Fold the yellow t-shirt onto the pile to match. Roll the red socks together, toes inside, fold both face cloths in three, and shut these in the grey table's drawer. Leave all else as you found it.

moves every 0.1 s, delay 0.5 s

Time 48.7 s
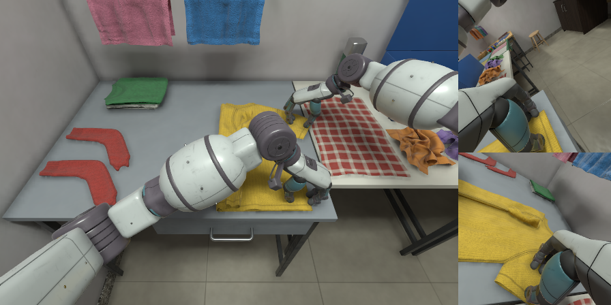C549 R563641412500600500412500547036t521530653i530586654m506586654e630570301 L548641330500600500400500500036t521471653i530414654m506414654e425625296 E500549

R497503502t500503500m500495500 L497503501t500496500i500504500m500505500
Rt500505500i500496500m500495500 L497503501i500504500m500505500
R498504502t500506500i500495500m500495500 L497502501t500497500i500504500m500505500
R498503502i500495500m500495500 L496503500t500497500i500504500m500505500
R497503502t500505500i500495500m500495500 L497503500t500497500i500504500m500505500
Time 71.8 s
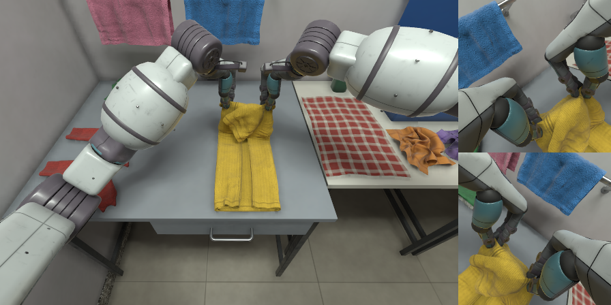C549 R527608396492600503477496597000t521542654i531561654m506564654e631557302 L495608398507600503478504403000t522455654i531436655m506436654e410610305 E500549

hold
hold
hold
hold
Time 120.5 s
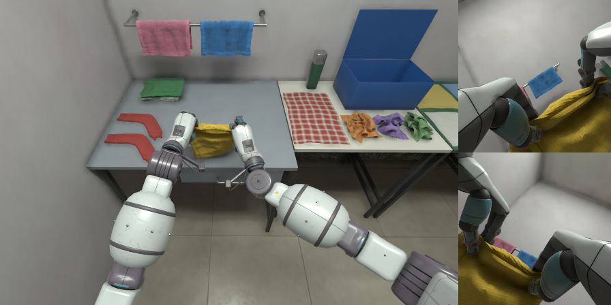C549 R501644406476537590490407536002t517542653i526564655m505565655e606640275 L463644406508567574493574434001t521458654i528435655m505438655e428662244 E500549

hold
hold
hold
hold
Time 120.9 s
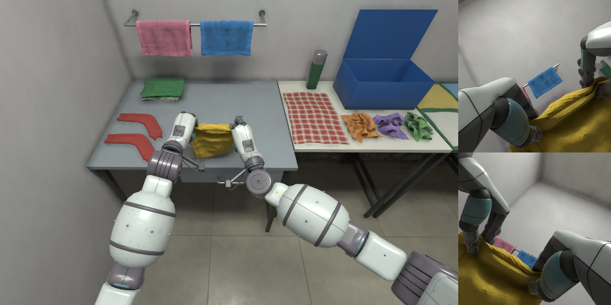C549 R501644406476537590490407536002t517542653i526564655m505565655e606640275 L463644406508567574493574434001t521458654i528435655m505438655e428662244 E500549

hold
hold
hold
hold
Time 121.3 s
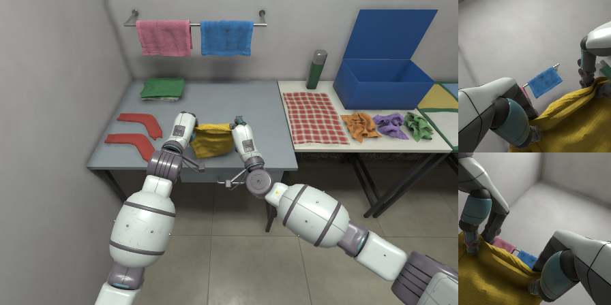C549 R501644406476537590490407536002t517542653i526564655m505565655e606640275 L463644406508567574493574434001t521458654i528435655m505438655e428662244 E500549

hold
hold
hold
hold
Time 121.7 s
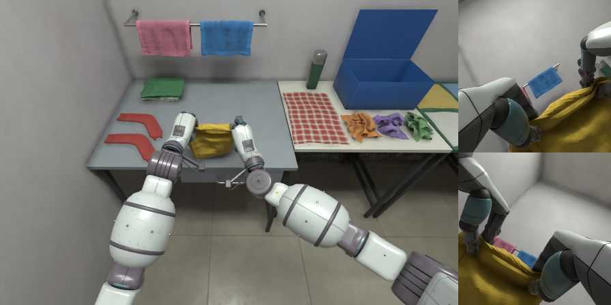C549 R501644406476537590490407536002t517542653i526564655m505565655e606640275 L463644406508567574493574434001t521458654i528435655m505438655e428662244 E500549

hold
hold
hold
R500500500
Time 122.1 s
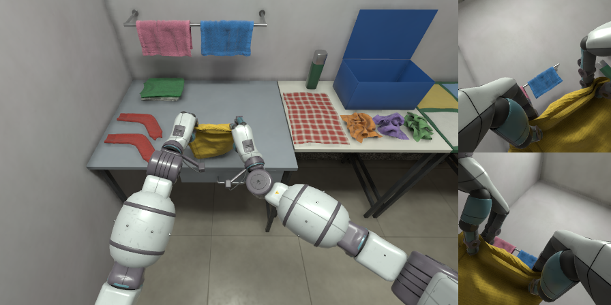C549 R501644406476537590490407536002t517542653i526564655m505565655e606640275 L463644406508567574493574434001t521458654i528435655m505438655e428662244 E500549

R498500500 L498500499502500500500
R496501500501500501500 L496501499504500499500
R494501499502500501500 L493502499505500499500
R492501499503500501500 L492501499507500499500
R491499499504500501500 L491501498509500499500
R490500499504500501500 L490502498511500499500
R488501499504500501500 L488503498512500499500
R487501499504500501500 L488502498513500499500
R486501499505499501500 L487503498513500498500
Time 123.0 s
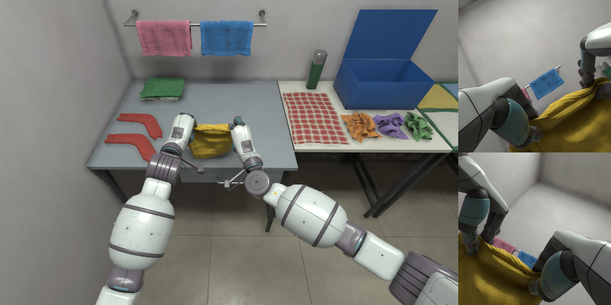C549 R500645406476536590491407535002t517543653i526564655m505565655e605641275 L462644406508564577493577437001t521458654i528435655m505438655e428663242 E500549

R486501499505499501500 L487503498514500498500
R487500499505499501500 L488502498513500499500
R488500499504500501500 L489502498512500499500
R490501499504500501500 L490501499510500499500
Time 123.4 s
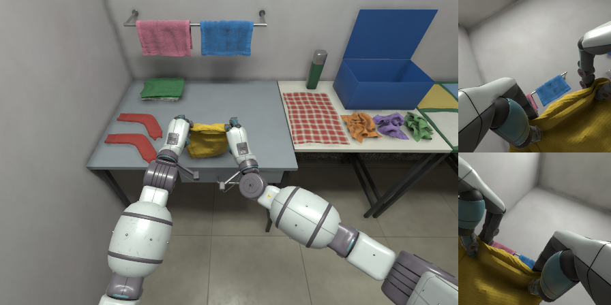C549 R496644406475531592492405530002t517543653i526564655m505565655e601642276 L458644406509552585494585448001t521458654i528435655m505437655e430663238 E500549

R491501499503500501500 L492502500508500499500
R494501499502500501500 L494501500507500499500
R495499499502500501500 L496501499505500499500
R497500500 L498501499503500499500
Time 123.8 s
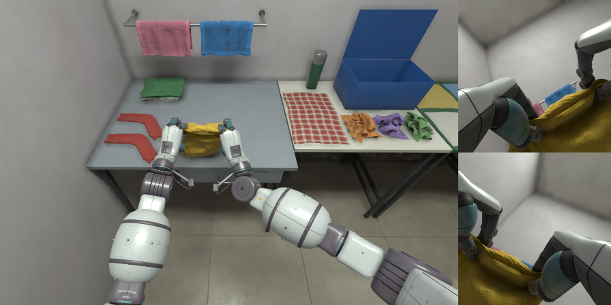C549 R490644405474524593494403523002t517543653i526564655m505565655e596643278 L453644405510536593496593465001t521458654i528435655m505437655e433664234 E500549

hold
hold
hold
hold
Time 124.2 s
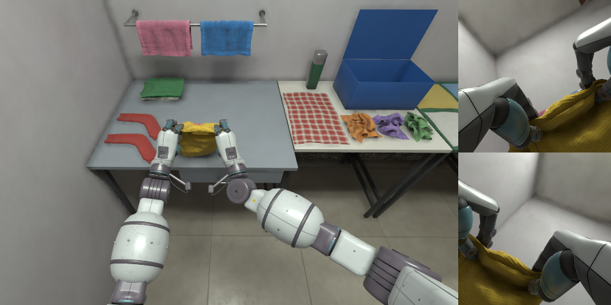C549 R487644405474520594495402519002t517543653i526564655m505565655e593644279 L449644405510524597497597476001t521458654i528435655m505437655e436664235 E500549

L499500500
hold
hold
hold
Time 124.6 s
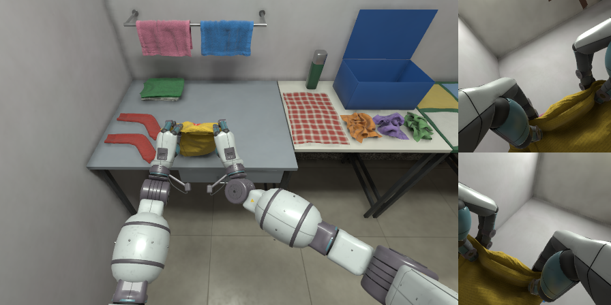C549 R486644405474519595495402518002t517543653i526564655m505565655e592644280 L449644405511521597498598479001t521458654i528435655m505437655e436664235 E500549

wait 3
B503501500
B509504500
B518509500
R499502502 B527513499
B536518499
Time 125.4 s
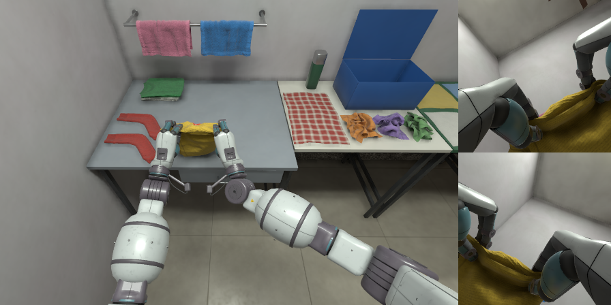C549 R486644405474519595495402518002t517543653i526564655m505565655e592644280 L448644405510521597498598479001t521458654i528435655m505437655e436664235 E500549

B544521499
B551525500
B557527499
B561530499
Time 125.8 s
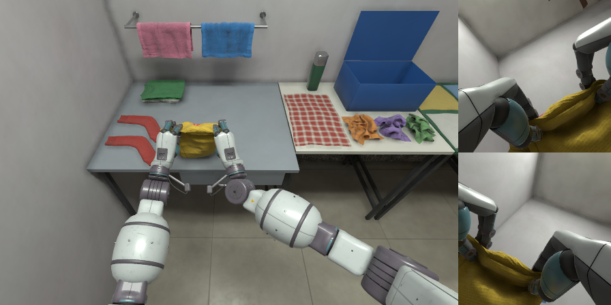C549 R486644405474518595495402518002t517543653i526564655m505565655e592644279 L448643405510521597498598479001t521458654i528435655m505437655e436665235 E500549

B564531499
L500501501 B566533499
B567533499
B567532499
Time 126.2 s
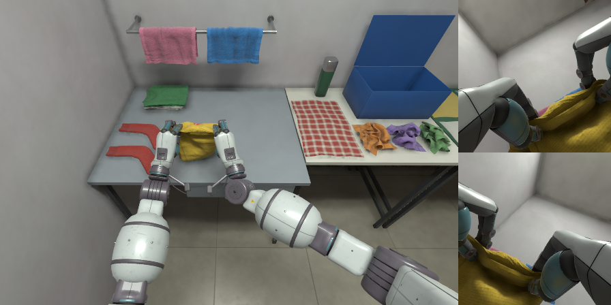C549 R486644405474519595495402518002t517543653i526564655m505565655e593644277 L448644405510521597498598479001t521458654i528435655m505437655e437664233 E500549

B564531499
B561529499
B556527499
B550524499
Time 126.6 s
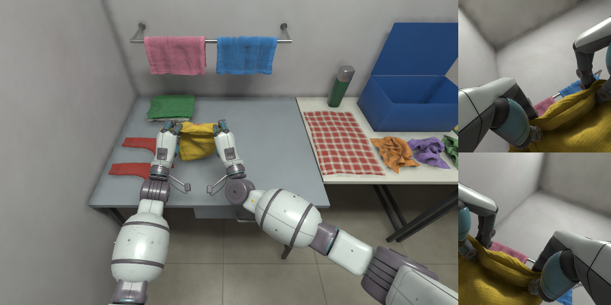C549 R486644405474519595495402518002t517543653i526564655m505565655e592644280 L448644405510521597498598479001t521458654i528435655m505437655e436664235 E500549

B543521499
B536518499
B527513500
B518509500
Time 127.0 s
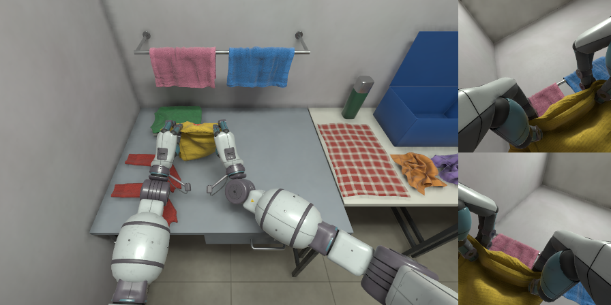C549 R486645405474519595495402518002t517543653i526564655m505565655e594644276 L449644405510521597498598479001t521458654i528435655m505437655e438664231 E500549

B509504500
hold
hold
hold
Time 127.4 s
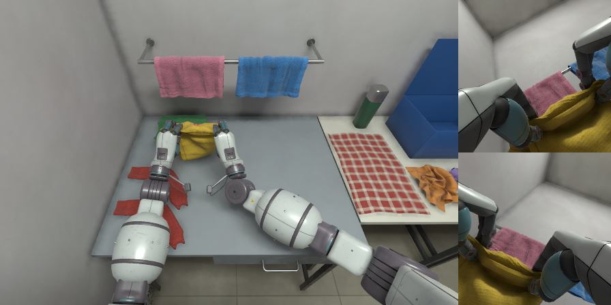C549 R486645404474519595495402519002t517543653i526564655m505565655e592644279 L449645405511521597498598479001t521458654i528435655m505437655e436664234 E500549

hold
hold
hold
hold
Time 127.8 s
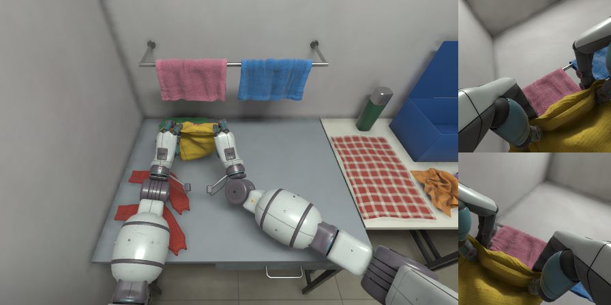C549 R486645405474519595495402518002t517543653i526564655m505565655e592644279 L449644405511521597498598479001t521458654i528435655m505437655e436664235 E500549

hold
hold
hold
hold
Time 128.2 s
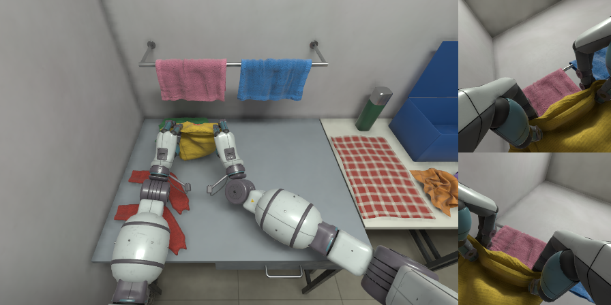C549 R486644405474519595495402518002t517543653i526564655m505565655e592644279 L449644405510521597498598479001t521458654i528435655m505437655e436664235 E500549

hold
R497498500501500500500 L497497500501500500500
R494497500502499501500 L494494500502499500500
R492496501503499501500 L492491500503499500500
R491496502503499501500 L492491501504499499500
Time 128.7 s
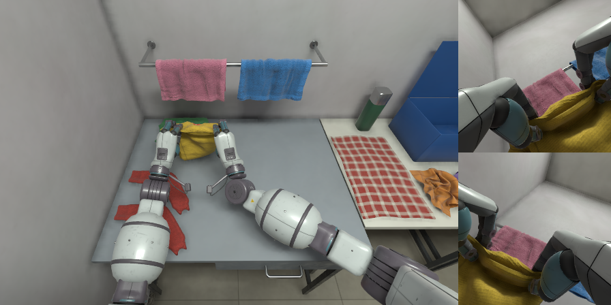C549 R486644405474519595495402518002t517543653i526564655m505565655e592644279 L448644405510521597498598479001t521458654i528435655m505437655e436664235 E500549

R490495503503499501500 L490490503505499499500
R489495505504499501500 L490491505505499500500
R488496508504499501500 L488491507505498500500
R487496510504499501500 L487493509505498499500
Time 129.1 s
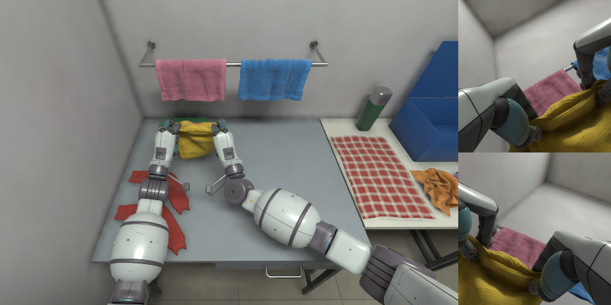C549 R485643405473517595496401516002t517543653i526564655m505565655e591644280 L447643405510520598498598480001t521458654i528435655m505437655e436664235 E500549

R487497513504499501500 L487494513506499499500
R486499516504499501500 L487496516505499500500
R484501524503500501500 L485498523504499500500
R483501531503500500500 L483499531
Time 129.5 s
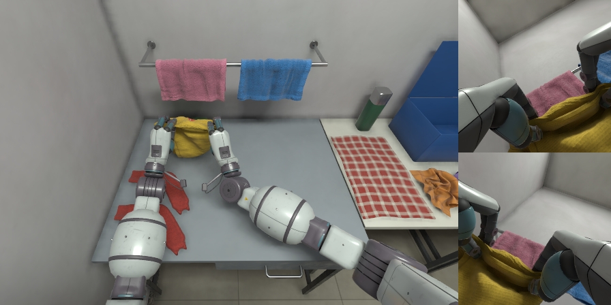C549 R480641406472512595497401512002t517543653i526564655m505565655e588644283 L443638406509513599498599487001t521458654i528435655m505437655e436664237 E500549

R483500538502500500500 L482500538502500500500
R484501541502500501500 L483501542502500500500
R486501542 L487501542502500500500
R489500540501500500500 L490500540
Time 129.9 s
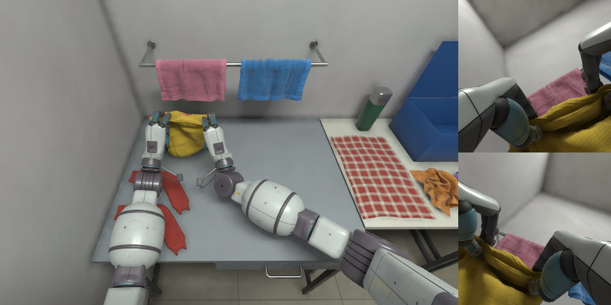C549 R475640412470506595498400506002t517543653i526564655m505565655e581642289 L438636412507506600499600494001t521458654i528435655m505437655e436663243 E500549

R493499537 L493499537
R496500533 L495500534500500500500
R497500530 L497500530
R499500529 L498500528
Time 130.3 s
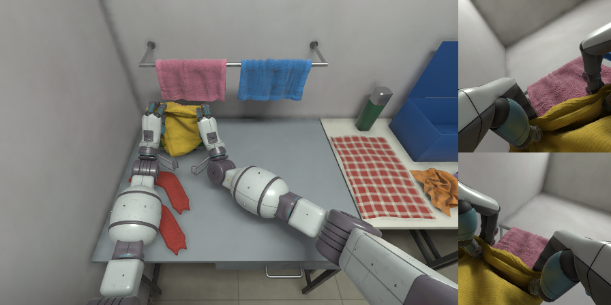C549 R468641427470502595500400502002t517543653i526564655m505565655e568638300 L431636427507503600500600497001t521458654i528435655m505437655e433659259 E500549

R499499525 L499499525
R500499522500501500500 L500499522
R500500519 L501500519
R500500517 L502500517
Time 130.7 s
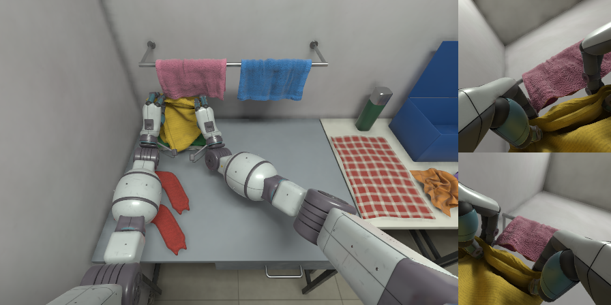C549 R465641442470501595499400501002t517543653i526564655m505565655e555630310 L428636442507501600500600499001t521458654i528435655m505437655e431653275 E500549

R501500516 L501499515
R502499514 L502499513
R502500509 L501499508
hold
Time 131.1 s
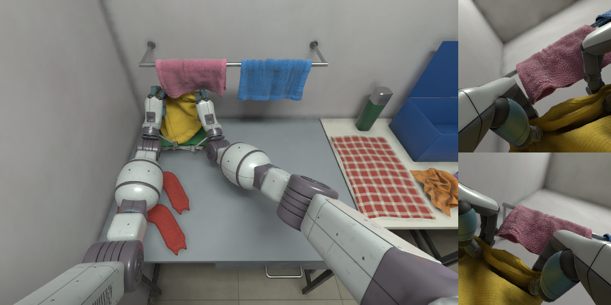C549 R465641452470501595500400501002t517543653i526564655m505565655e544623316 L427636451507501600500600499001t521458654i528435655m505437655e431647286 E500549

R500500500
hold
hold
hold
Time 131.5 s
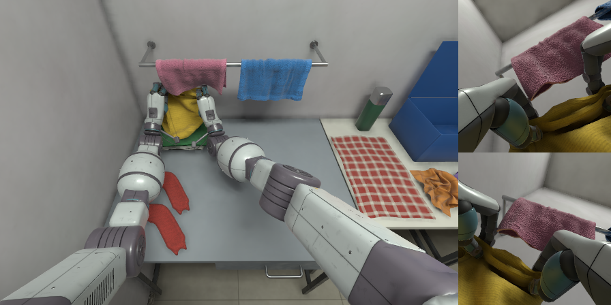C549 R465641458470501595500400501002t517543653i526564655m505565655e533617319 L428636457507501600500600499001t521458654i528435655m505437655e432642294 E500549

hold
hold
hold
hold
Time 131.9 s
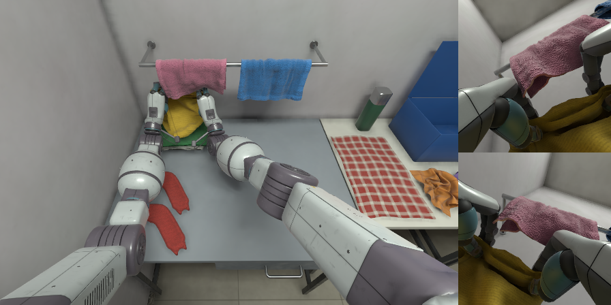C549 R465640458470501596499400501002t517543653i526564655m505565655e531616320 L428635458506502600500600498001t521458654i528435655m505437655e432642294 E500549

hold
hold
hold
hold
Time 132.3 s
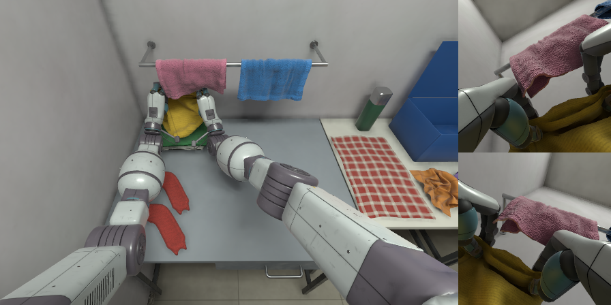C549 R465641458471502596499400501002t517543653i526564655m505565655e532616320 L428636458506502600500600498001t521458654i528435655m505437655e432642294 E500549

hold
hold
R500503501499500500500e500497503 L500504501499500500500
R500506502498500499500e498495503 L500507502498500500500
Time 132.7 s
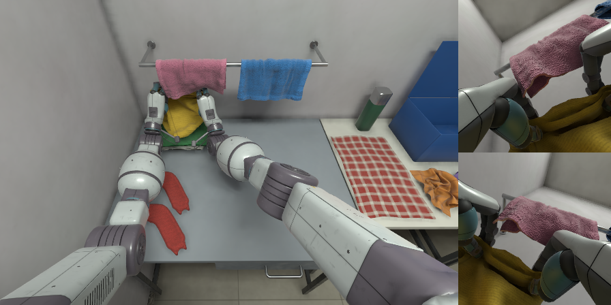C549 R465641458470502596499400501002t517543653i526564655m505565655e532616320 L428636458506502600500600498001t521458654i528435655m505437655e432642294 E500549

R500508503497500499500e497496502 L500510503497500500500
R500508503497500499500e497498501 L500510503497500500500
R500510502496500499500e498500500 L500512502497500500500
R500512502496500499500e501502499 L500513501497500500500
R500511502496500499500e504502499 L500511501496500501500
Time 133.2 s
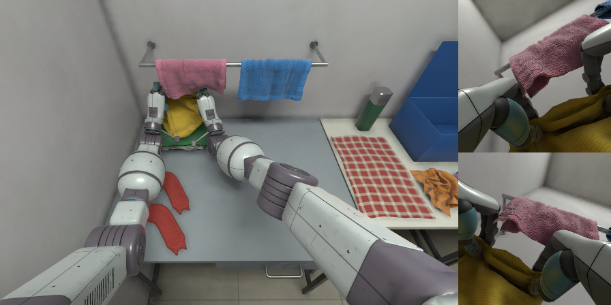C549 R465641458470502596500400502002t517543653i526564655m505565655e531616320 L428636458506502600500600498001t521458654i528435655m505437655e432642294 E500549

R501512501495500498500e507503499 L500514500495500501500
R500513499494500498500e511504498 L500515500495500501500
R500511498494500498500e515504499 L500513500495500500500
R501515493494500498500e523507499 L500517496494500500500
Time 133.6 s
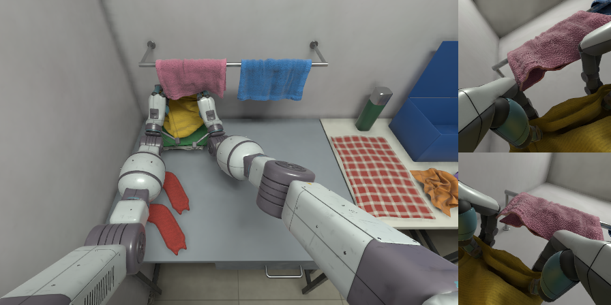C549 R465645459470507595498400506002t517543653i526564655m505565655e530615320 L428641459507506600500600494001t521458654i528435655m505437655e432641295 E500549

R501518489493500498500e531512497 L500520492493500500500
R500515485493500498500e536514494 L500517488493500501500
R500512483493500498500 L500515484492500501500
R500514480493500498500 L500517480492500501500
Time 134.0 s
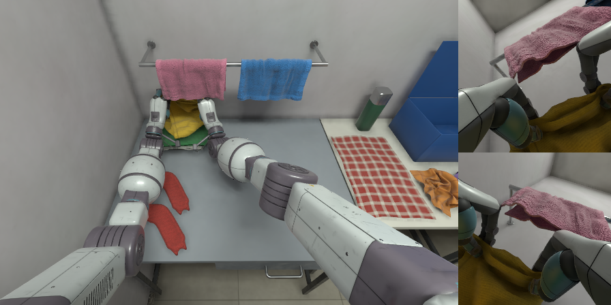C549 R465650460471513595496401513002t517543653i526564655m505565655e533616320 L428646459507512599499599488001t521458654i528435655m505437655e431642294 E500549

R499515480492499498500 L500518480492500500500
R500514481492499497500 L499517481492500500500
R500513483492499498500 L499517482492500501500
R500514483493500498500 L499517482492500501500
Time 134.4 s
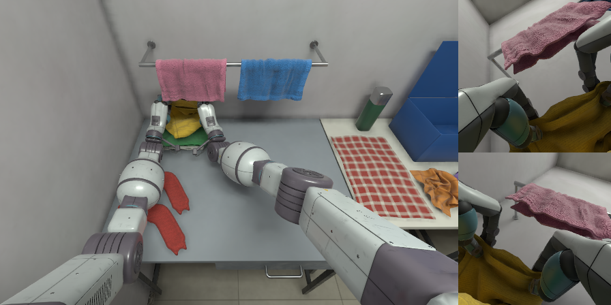C549 R465656456472523593493403522002t517543653i526564655m505565655e543620318 L428653456507521598499598479001t521458654i528435655m505437655e430645289 E500549

R500514483493500498500 L500515482492500501500
R500512483493500498500 L499513483492500500500
R500512483493499498500 L499512483493500500500
R499510485494500498500 L500512484493500500500
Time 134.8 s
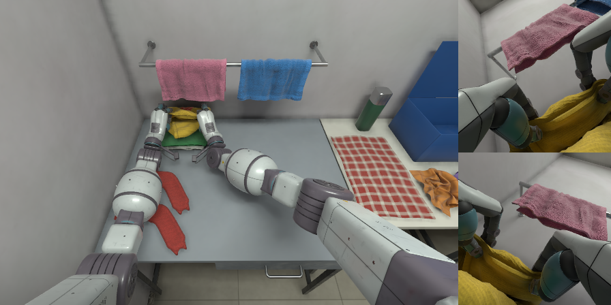C549 R465662448472534590490406532002t517542653i526564655m505565655e555625314 L428661449506532595498595468001t521458654i528435655m505437655e427650279 E500549

R500510486494500498500m501490496 L500512484494500501500
R500508487495500499500 L499509486494500501500
R500507488495500499500 L499509487495500501500
R499507488496500499500 L500506489495500500500
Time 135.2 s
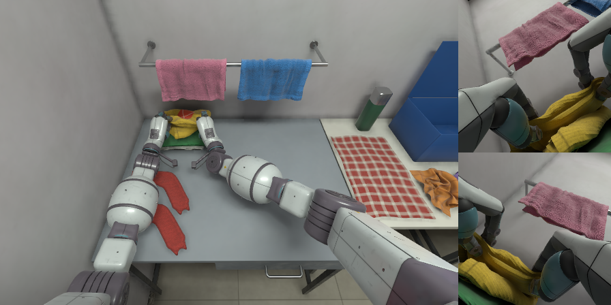C549 R465668441474544586487410542002t517542653i526564655m505565655e561630309 L428667442506543590497590457001t521458654i528435655m505437655e424654270 E500549

R500506490496500499500 L500507489496500500500
R501506491497500499500 L500505490496500500500
R500504492497500499500 L500505491497500500500
R500504492497500499500 L500504492497500500500
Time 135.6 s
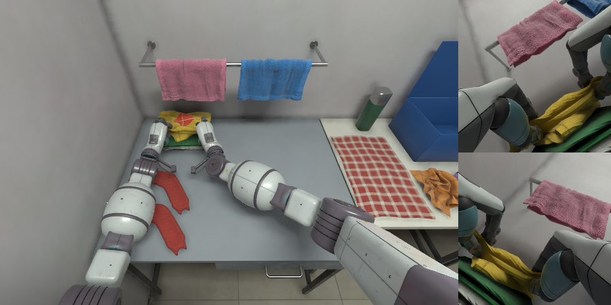C549 R465672435475551582485414549002t517542653i526564655m505564655e565633305 L428672435506551586496586450001t521458654i528435655m505438655e420656263 E500549

R500503494497500499500 L499505493497500501500
R500502496 L499502496
L500501498499500500500
hold
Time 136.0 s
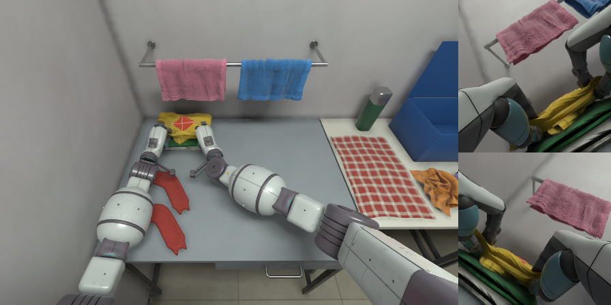C549 R465675431475556579484417553001t517542653i526564655m505564655e568636302 L428675431506556583496583444001t521458654i528435655m505438655e418657259 E500549

hold
hold
hold
R499500502 L499499502
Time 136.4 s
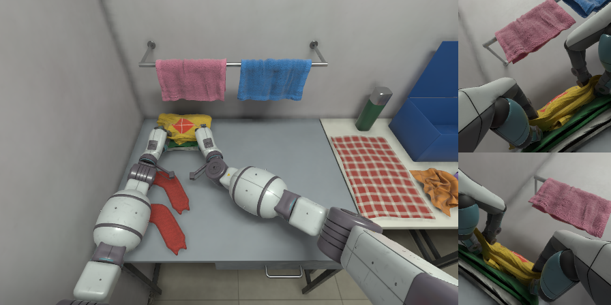C549 R465676428476559577483419556001t517542653i526564655m505564655e569637301 L428676428505558581496581442001t521458654i528435655m505438655e416657256 E500549

R499500503 L499499504
R499499505 L498499505
R499499504 L499500504
R499499503 L499500503
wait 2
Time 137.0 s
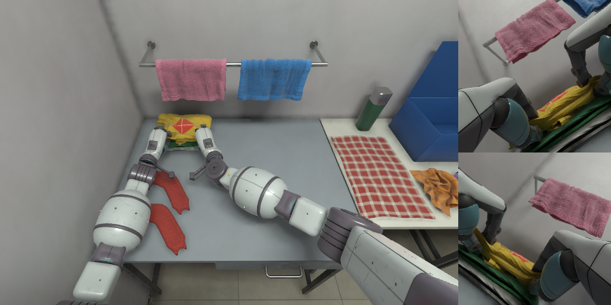C549 R465677428476559577483419556001t517542653i526564655m505564655e569637301 L428677428506559581496581441001t521458654i528435655m505438655e416657256 E500549

hold
hold
R500499500 L500499500
R500497500t506519494i503489496m501497497 L500497500t503480493i501510496m501503497
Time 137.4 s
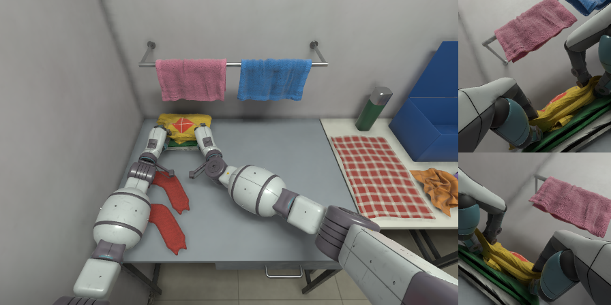C549 R464676430476559577483419556001t517542653i526564655m505564655e568636302 L427676429506559581496581441001t521458654i528435655m505438655e415656258 E500549

R500496500t504504498i503504499m501508499 L500496500t501495498i502491501m501490499
R500495500t504494500i503510499m501515500 L500495500t501506499i501489499m501487498
R500496500t503491500i502515499m501515499 L500495499t500508499i500484499m501484499
R500496499t502490501i502517500m500512500 L500496499t500510500i500486498m500487500
R500498497t501495500i501511500m500505500e504498501 L500498497t500505500i500492500m500493501
R500498494t500499500i500503500m500501500 L500499495t500501500i500499500
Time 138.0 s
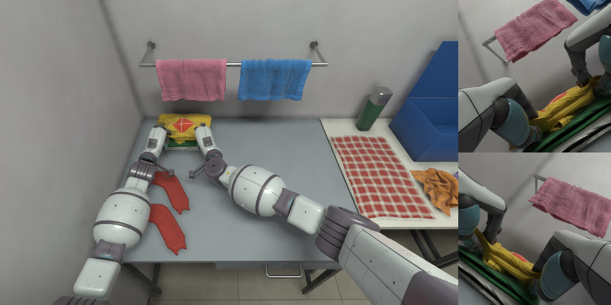C549 R464676430476559577483419556002t518542653i526564655m505564655e568636302 L427676429506559581496581441002t521458654i529435655m505437655e415656258 E500549

R500499491t500501500m500499500 L499499491m500501500
R500500488 L500499488m500501500
R500500486 L500499485
R500499484 L500500484
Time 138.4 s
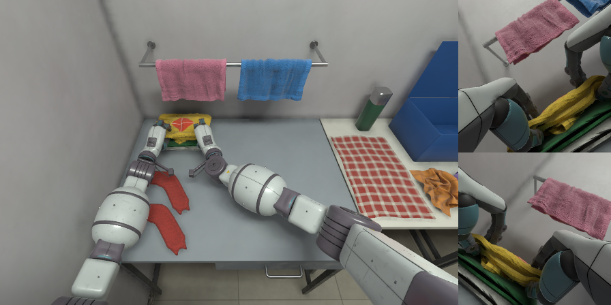C549 R465674430476559577483419556024t521535653i530579654m506581654e569636302 L427674429506559581496581441024t521464653i530420654m506420654e414656258 E500549

R500501482 L500500483
R500501481 L500500482
R499499482e509504493 L500499481
R500499482e510503493 L499499482
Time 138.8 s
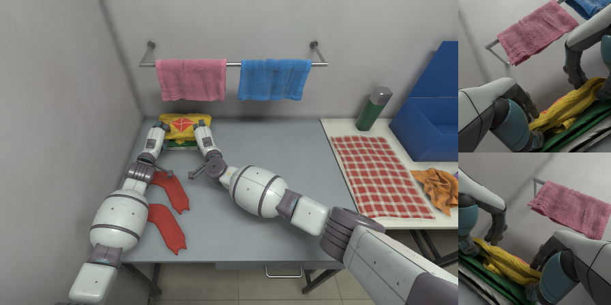C549 R465674426476559577483419556027t522534653i530582654m506582654e571636300 L427674426506559581496581441027t521466653i530419654m506418654e414657254 E500549

R501499482e511503492 L501499482
R503497481 L503496482
R504494482 L505494482
R506493484 L506493483
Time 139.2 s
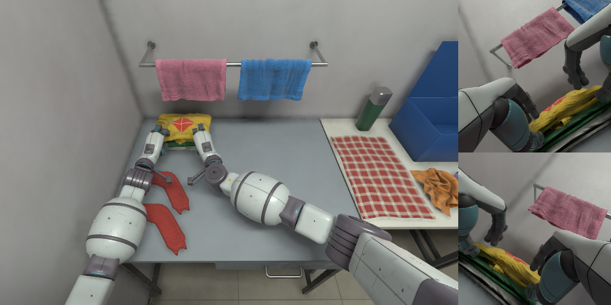C549 R465674419476559577483419556027t522534653i530582654m506582654e574639297 L427674419506559581496581441026t521466653i530419654m506419654e413658247 E500549

R506491486 L506491486
R505491489 L505492489
R503494494 L503495494
R501498498 L501498498
